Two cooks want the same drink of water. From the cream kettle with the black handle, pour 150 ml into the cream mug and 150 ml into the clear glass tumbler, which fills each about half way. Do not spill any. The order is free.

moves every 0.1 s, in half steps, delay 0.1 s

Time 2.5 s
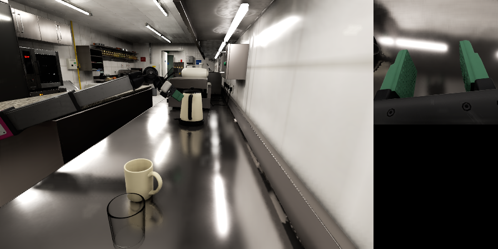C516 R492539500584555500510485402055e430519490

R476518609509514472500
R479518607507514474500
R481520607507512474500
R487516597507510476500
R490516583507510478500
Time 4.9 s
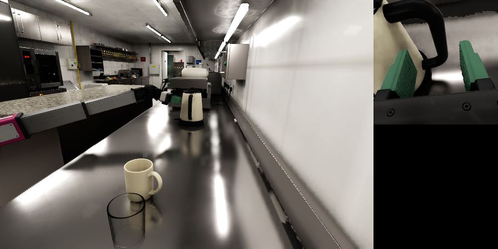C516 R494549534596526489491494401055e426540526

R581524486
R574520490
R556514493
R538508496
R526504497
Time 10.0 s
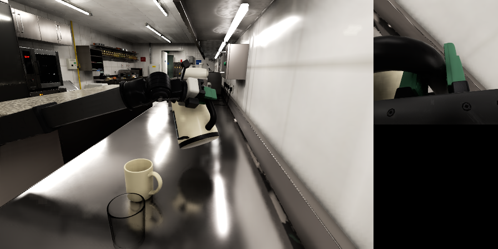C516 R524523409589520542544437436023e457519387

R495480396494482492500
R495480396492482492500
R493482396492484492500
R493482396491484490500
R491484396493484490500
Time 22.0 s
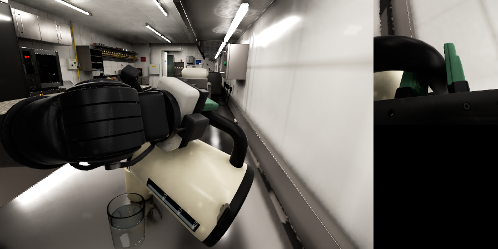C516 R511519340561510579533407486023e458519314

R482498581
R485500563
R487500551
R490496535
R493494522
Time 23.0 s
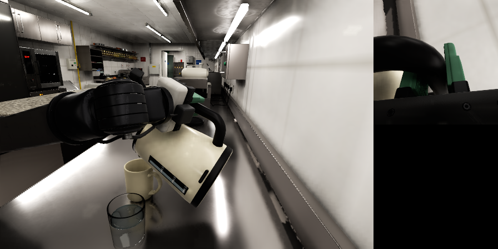C516 R507520360561510579533407486023e454521329

hold
hold
hold
hold
hold
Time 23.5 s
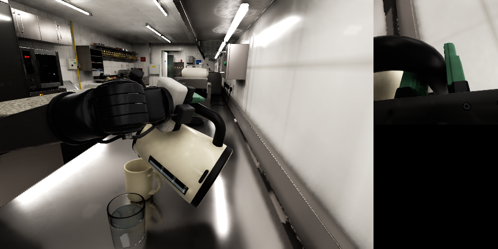C516 R507520360561510579533407486023e454521329

hold
R494492504498500496500
R488490505496500492500
R484488507493500490500
R482486507493500488500
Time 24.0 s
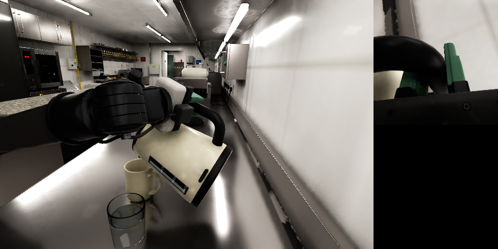C516 R505520360561509579530406487023e452520330

R480484509495500486500
R478482509495500486500
R478482509493500488500
R478482509491500486500
R482484509493500486500
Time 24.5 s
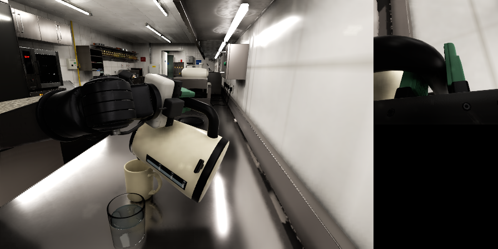C516 R501517362562507578521403492023e447519332

R486484509495500488500
R488484509495500490500
R486486507495500490500
R486486507495500490500
R488486507495500490500
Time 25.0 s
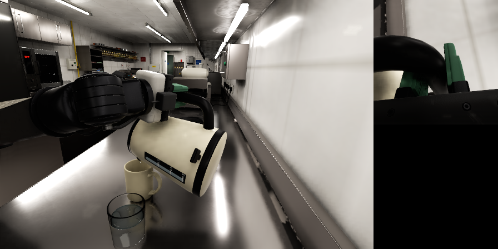C516 R498515363562504578513401495023e445519333

R490486507494500492500
R490488507496500492500
R492490504
R494490504498500494500
hold
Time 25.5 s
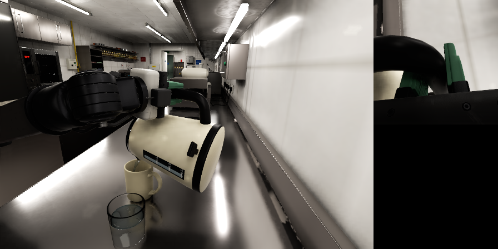C516 R495514364562503578509400497023e442518334

R496492502496500494500
R496492504
hold
R496490504498500494500
hold
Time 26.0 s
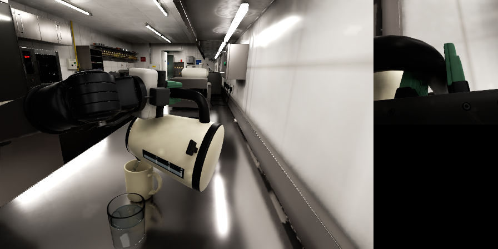C516 R495514365563503578508400498023e442518335

R496492502
R496492502496500496500
hold
R496490504498500494500
R496492504498500494500
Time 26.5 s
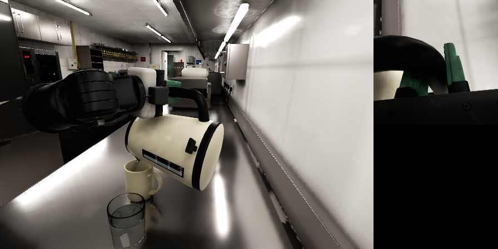C516 R494513365563503578506400499023e441518335

R494492504
hold
R496490502498500494500
R496490504
hold
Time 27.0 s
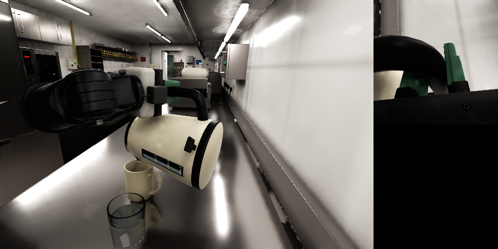C516 R494513365563502578504400499023e440518335

R496492504496500496500
R496492502496500494500
hold
R496492502
R496492502498500496500
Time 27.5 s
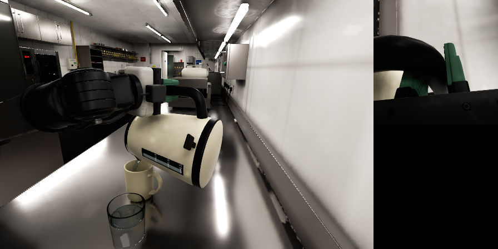C516 R493513365563502578503400500023e440518335

hold
hold
hold
hold
hold
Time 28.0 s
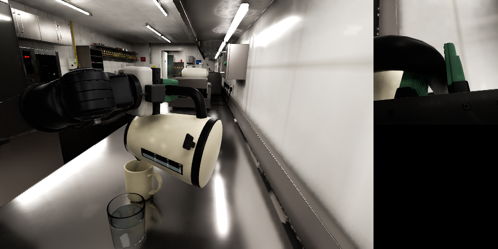C516 R493513365563502578503400500023e439518335

hold
hold
hold
hold
hold
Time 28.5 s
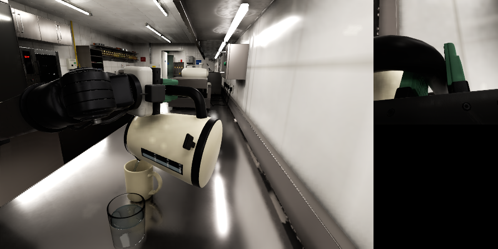C516 R493513365563502578503400500023e439518335

hold
hold
hold
R500494502
R504496502500500498500
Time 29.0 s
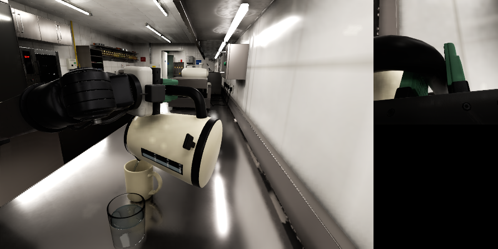C516 R493513365563502578503400500023e439518335

R508498498500500502500
R516502495502500506500
R522504491503500510500
R527510489505500514500
R529512486507500516500
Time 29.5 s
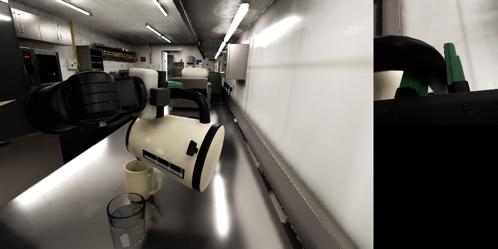C516 R497515364562504578511401497023e444519333

R529514488509500516500
R529512488507500516500
R527510489507500516500
R526506491505500514500
R520502499505502512500
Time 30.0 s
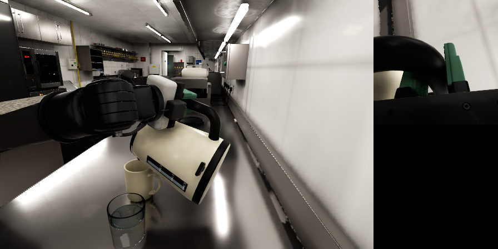C516 R503519360561508579526404489023e451521330

R516496509503504510500
R517492525504506508500
R522488539504508508500
R525488557505510510500
R528486571505512510500
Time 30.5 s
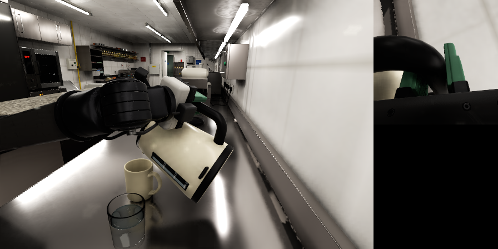C516 R510520365564510576535408483023e456520337

R530488587507514512500
R531488595509518512500
R529490603511520513500
R525494605511520515500
R523496605511520515500
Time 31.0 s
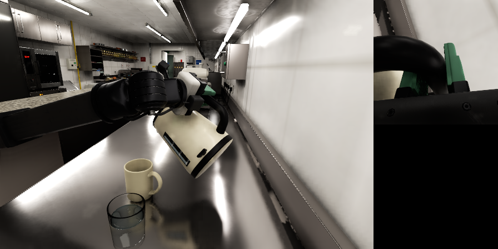C516 R518518388574512567541414470023e458518363

R519498603511520515500
R515500603513520515500
R511502602513520515500
R507502602515520513500
R505504600515520513500
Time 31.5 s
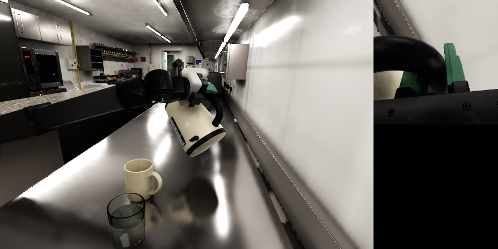C516 R523520414583515554544423453023e458518392

R503506600517520515500
R501508598517520515500
R499508598517520513500
R497510598517520511500
R495510600519520513500
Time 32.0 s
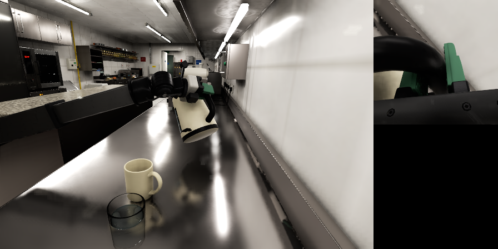C516 R524523439590518540541435436023e456521421

R493512600521520513500
R491512599521520511500
R489512599523520511500
R487512599523518511500
R487510601522520509500
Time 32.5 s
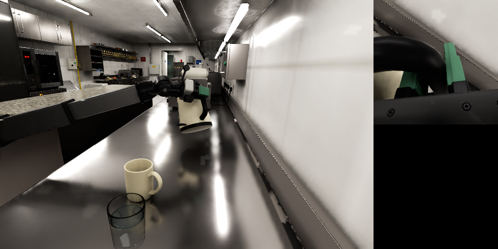C516 R522528464595520526532449420023e452524449

R485512601522520509500
R483512603524520509500
R481514601526520507500
R481514603526520507500
R481516605526520505500
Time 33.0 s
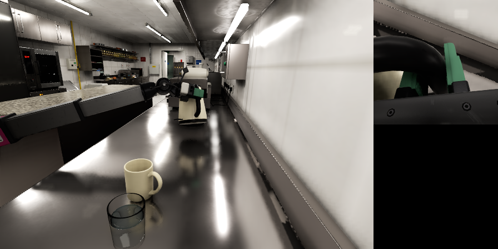C516 R519533489597521512518464409023e448528479

R479516607526520505500
R479518607528518505500
R477520605528518505500
R479524599526518503500
R481526591524516501500
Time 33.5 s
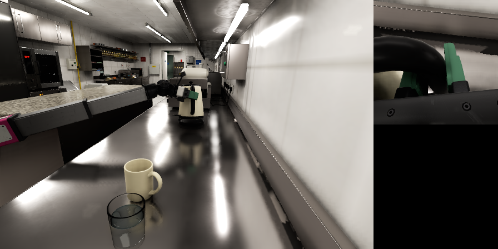C516 R514539516597522498503481402023e445533509

R484530575522512501500
R485530559518510501500
R490534539514508499500
R493536526512504499500
R497532512
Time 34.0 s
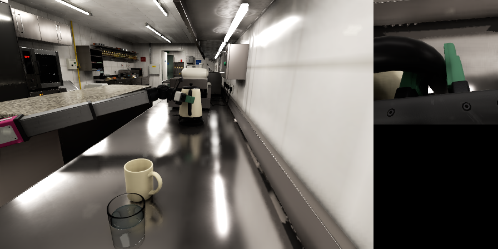C516 R511548532597523491492491401023e443542524

R498520504
R498512498
R498510500508500500500
R498506500
hold
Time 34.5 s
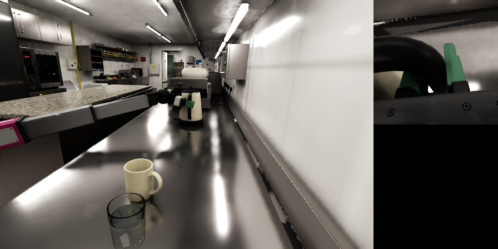C516 R511554532597524491492495400023e443545524

hold
R498504502498500498532
hold
hold
hold
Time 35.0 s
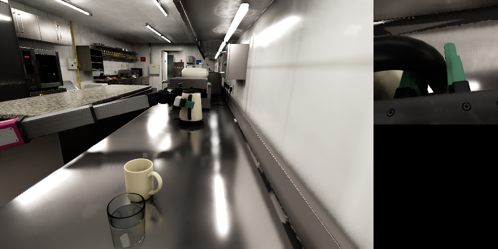C516 R511554532597524491492494401052e443546525

R498500500
R490496501
R476492503
R452484504
R430476506
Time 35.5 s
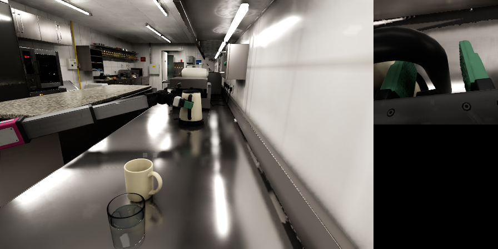C516 R508553533597523491492494401055e438545525

R414464508
R408456511500500500539
R416450508
R430450506
R454456504
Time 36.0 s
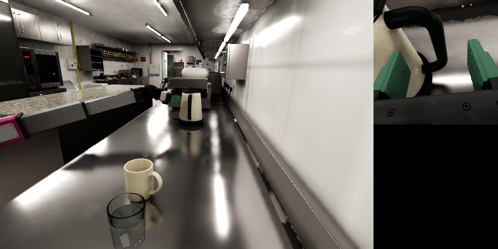C516 R487544535597523491492494401094e418536526

R474470503
R490486501
hold
hold
hold
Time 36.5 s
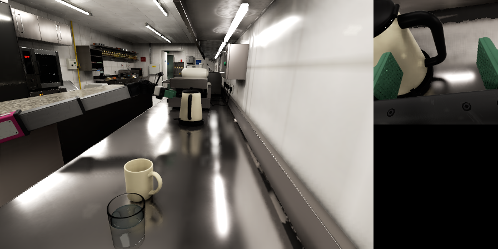C516 R482539535597523491492494401094e415532526

hold
hold
R502498498
hold
R502500498
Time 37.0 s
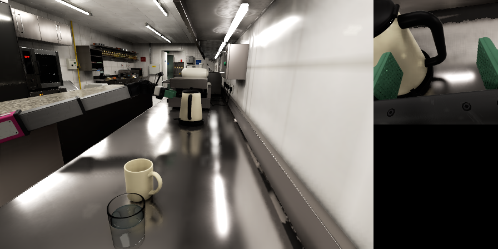C516 R482539535597523491492494401094e415532526

hold
hold
hold
hold
hold
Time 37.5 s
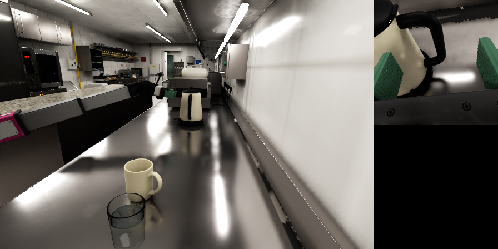C516 R482539535597523491492494401094e415533526

hold
hold
hold
hold
hold
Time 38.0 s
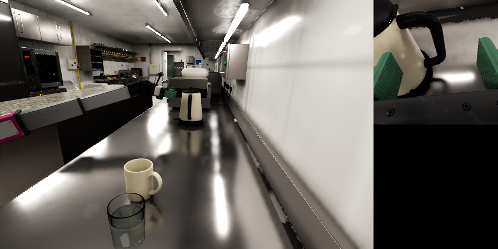C516 R482539535597523491492494401094e415533526

hold
hold
hold
hold
hold
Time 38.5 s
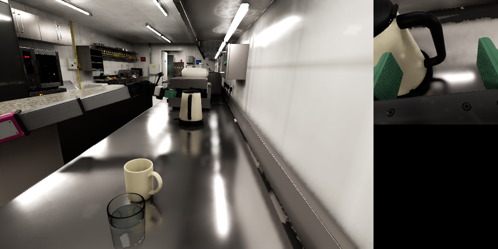C516 R482539535597523491492494401094e415533526

done
